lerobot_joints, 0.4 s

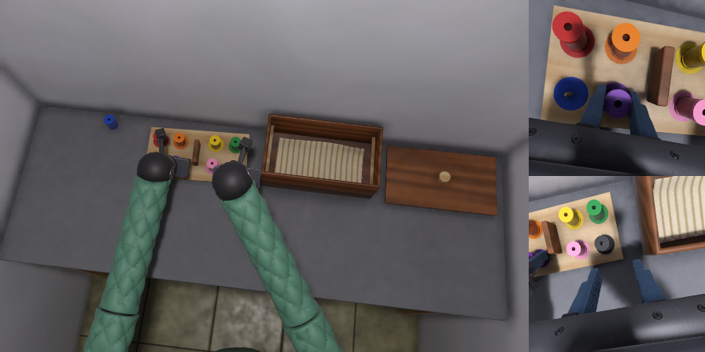R joints 13 4 -26 102 -2 -92 30, 731 -51 138, 37 -3 -93, -8 -100 0, 44. L joints 13 3 -14 86 4 -73 3, 807 135 28, 41 -7 -91, -18 -98 0, 29. Torso joints 938. Camera 363 -103 1288, 30 -1 -95, -2 -100 1
{"right_j1.pos": 12.6, "right_j2.pos": 4.0, "right_j3.pos": -25.8, "right_j4.pos": 101.9, "right_j5.pos": -2.4, "right_j6.pos": -92.2, "right_j7.pos": 30.3, "right_grip.pos": 40, "left_j1.pos": 13.0, "left_j2.pos": 2.9, "left_j3.pos": -13.5, "left_j4.pos": 86.0, "left_j5.pos": 4.2, "left_j6.pos": -72.8, "left_j7.pos": 3.4, "left_grip.pos": 27, "t1.pos": 938.0}

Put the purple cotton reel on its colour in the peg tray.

{"right_j1.pos": 12.6, "right_j2.pos": 4.0, "right_j3.pos": -25.8, "right_j4.pos": 101.9, "right_j5.pos": -2.4, "right_j6.pos": -92.2, "right_j7.pos": 30.3, "right_grip.pos": 40, "left_j1.pos": 13.0, "left_j2.pos": 2.9, "left_j3.pos": -13.6, "left_j4.pos": 85.9, "left_j5.pos": 4.1, "left_j6.pos": -72.7, "left_j7.pos": 3.4, "left_grip.pos": 40, "t1.pos": 938.0}
